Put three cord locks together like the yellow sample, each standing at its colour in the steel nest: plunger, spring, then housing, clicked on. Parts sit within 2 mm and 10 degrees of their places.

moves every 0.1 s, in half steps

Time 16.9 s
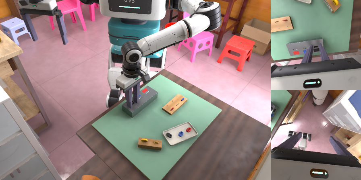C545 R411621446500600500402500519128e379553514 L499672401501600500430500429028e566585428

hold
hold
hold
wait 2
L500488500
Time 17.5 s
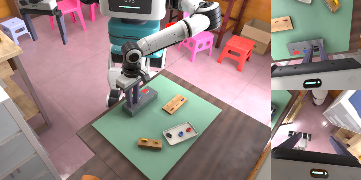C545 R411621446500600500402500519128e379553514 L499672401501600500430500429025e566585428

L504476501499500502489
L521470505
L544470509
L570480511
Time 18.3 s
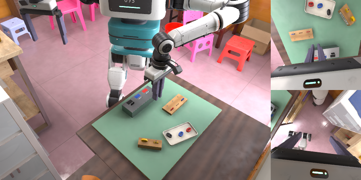C545 R411621446500600500402500519128e379553514 L528667406499600500430499429014e593582436

L600520517e580508544
L586524515e568512542
L568528513501498498500
L542528508
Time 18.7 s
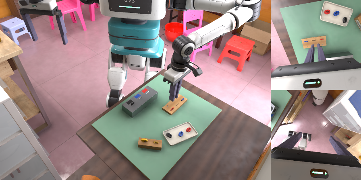C545 R411621446500600500402500519128e379553514 L545672409500600500431500428014e608585445

L518524502
L504516499
L500510500
L500506500
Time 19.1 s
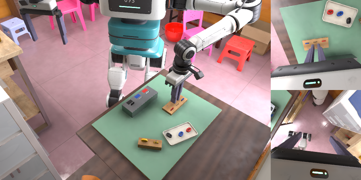C545 R411621446500600500402500519128e379553514 L546675409500600500430500428014e609587445

L500504500
hold
hold
hold
L500504500500502500500
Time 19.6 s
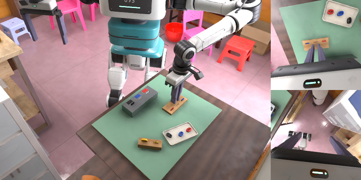C545 R411621446500600500402500519128e379553514 L546676409500600500430500428014e609587445

L498508499
L498510499
L500508500
L500506500
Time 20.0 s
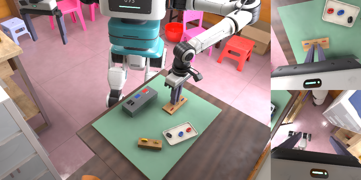C545 R411621446500600500402500519128e379553514 L546678409500600500430500429014e608588445

L500506500
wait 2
L500500500500500500496
hold
L500500500500500500496
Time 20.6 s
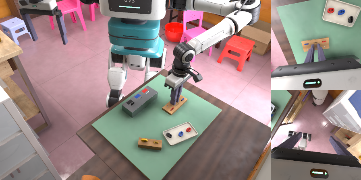C545 R411621446500600500402500519128e379553514 L546678409500600500430500429014e608588445

hold
L500500500500500500497
hold
L500500500500500500497
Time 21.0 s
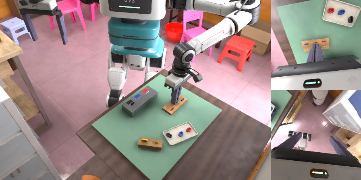C545 R411621446500600500402500519128e379553514 L546678409500600500430500429004e608588445

hold
hold
hold
L500488500
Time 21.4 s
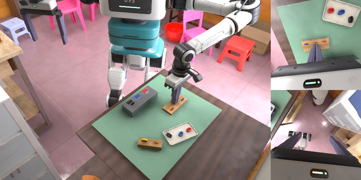C545 R411621446500600500402500519128e379553514 L546678409500600500430500429001e608588445

L498474499500500500505
L484462497
L464458494
L435462486
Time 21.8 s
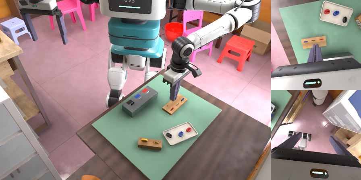C545 R411621446500600500402500519128e379553514 L544672409500600500430500429001e606585443

L415470482e428478456
L403478480e418476457
L401484481
L399488480
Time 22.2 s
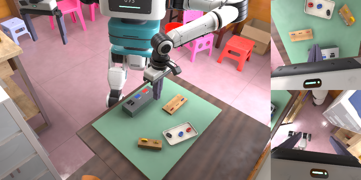C545 R411621446500600500402500519128e379553514 L522665404501600500430501429001e588581434

L402492479
L415500483
L431504485
L459510490
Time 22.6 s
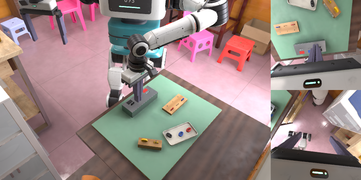C545 R411621446500600500402500519128e379553514 L503665400501600501430501429001e570582429

L480514495
L494512498
L500510500
hold
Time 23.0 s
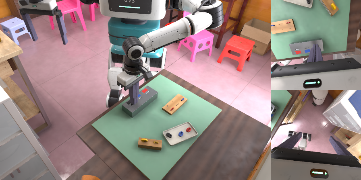C545 R411621446500600500402500519128e379553514 L500668400500600500430500429001e568584428

L501504498
L501502498
hold
hold
L500502500
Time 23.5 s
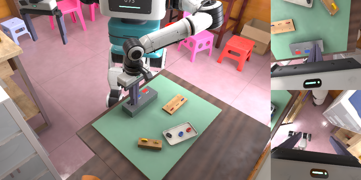C545 R411621446500600500402500519128e379553514 L500668400500600500430500429001e568584428

hold
L500506500
L500508500
L500508500
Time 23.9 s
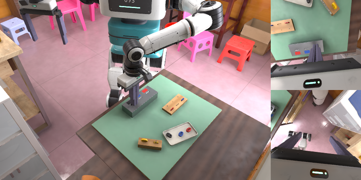C545 R411621446500600500402500519128e379553514 L500669400500600500430500429001e568585428

L500506500
L500504500500498500500
hold
hold
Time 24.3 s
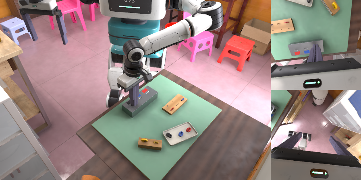C545 R411621446500600500402500519128e379553514 L500670400500600500430500428001e568585428

hold
L500502500500500500512
hold
hold
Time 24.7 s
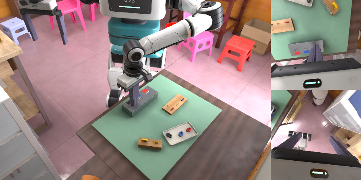C545 R411621446500600500402500519128e379553514 L500670400500600500431500428001e568585428

hold
hold
hold
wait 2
L500488500
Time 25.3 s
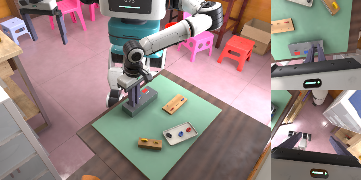C545 R411621446500600500402500519128e379553514 L500670400500600500431500428013e568585428

L503478499500498500487
L517476487500484500500
L534480474500468500500
L550490458500446500500e527488507
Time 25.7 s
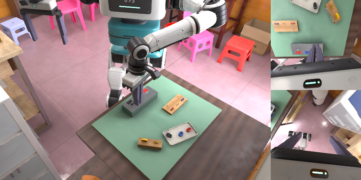C545 R411621446500600500402500519128e379553514 L506665396500600500444500417000e571583429

L562498449500428500500
L562504449500420500500
L560508455500420500500
L557510456500420500500
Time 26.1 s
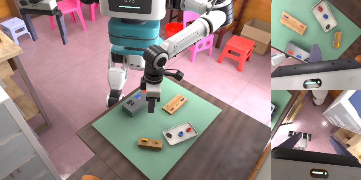C545 R411621446500600500402500519128e379553514 L519666385500600500502500400000e577583430

L555510456500418500500
L558514454499418497500
L559518452499422497500
L556524454500430500500e503512499
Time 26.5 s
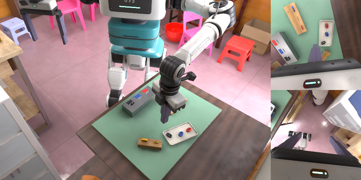C545 R411621446500600500402500519128e379553514 L532670375500600501559500419000e580585430

L550530460500444500500
L530528474498466499500
L512522489498484499500
L503516497
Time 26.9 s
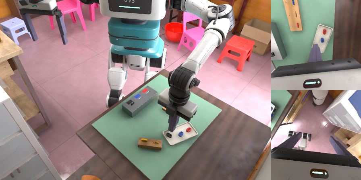C545 R411621446500600500402500519128e379553514 L538675370500600500576500436000e579589429

L500510500
L500506500
L500504500500500500500
hold
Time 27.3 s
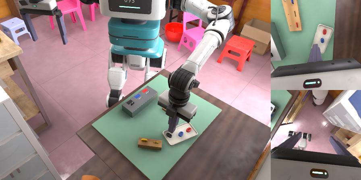C545 R411621446500600500402500519128e379553514 L538676370500600500576500435000e579589429

hold
hold
L492504487
L487508476
L489512483
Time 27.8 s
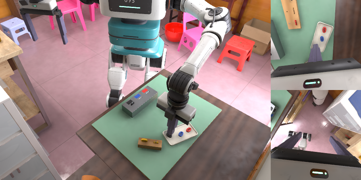C545 R411621446500600500402500519128e379553514 L536677367500600500576500435000e576591428

L496510494
L501508498
L501506498
L502504494
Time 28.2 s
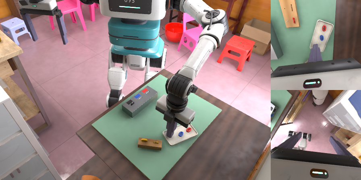C545 R411621446500600500402500519128e379553514 L536679366500600500576500435000e574593428

L506502489
L506502487
L506502487
L505502491
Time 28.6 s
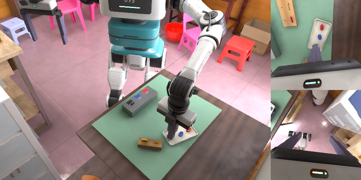C545 R411621446500600500402500519128e379553514 L537679364500600500576500435000e573594427

L502502494500500500529
L501492496
L502482501
L508480509
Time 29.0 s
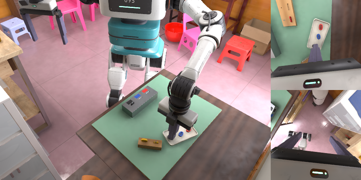C545 R411621446500600500402500519128e379553514 L537677363500600500576500435001e573593427

L512486515
L509496510
L502504505
L499506502
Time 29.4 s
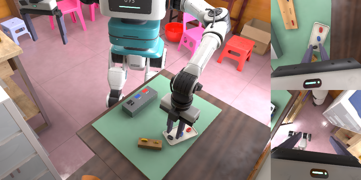C545 R411621446500600500402500519128e379553514 L539676365500600500576500435029e576591428

hold
L500502500
hold
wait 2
L497506501500498500500
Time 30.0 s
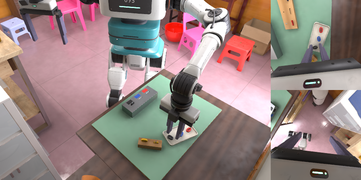C545 R411621446500600500402500519128e379553514 L539677365500600500576500435029e576592428

L497512503500496500500
L499516504
L500516500
L500512500
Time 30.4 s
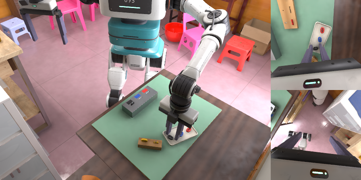C545 R411621446500600500402500519128e379553514 L539680366500600500577500437029e576593428

L500508500
hold
hold
L500500500500500500492
hold
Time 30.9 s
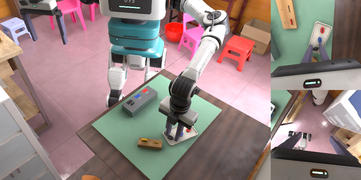C545 R411621446500600500402500519128e379553514 L539681366500600500577500437029e576594428

hold
hold
hold
hold
L500488500500500500497
